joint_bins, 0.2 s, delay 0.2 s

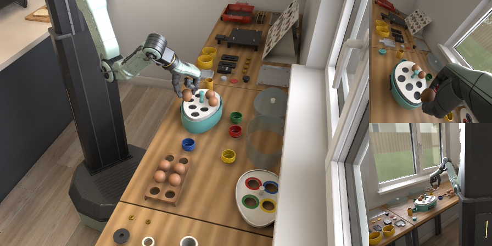R joints -11 12 120 36 -111 -49, 479 199 198, 1 -1 -100, 19 98 0, 21, tips 20 29 149, 20 83 150, 8 54 76, -13 52 67. Torso joints 728. Base. Camera 1420 -423 957, -65 42 -63, 55 83 -1

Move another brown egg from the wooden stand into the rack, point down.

104 126 126 127 132 128 13 128 128 128 128 128 128 128 128 128 128 128 128 128 128 128 128
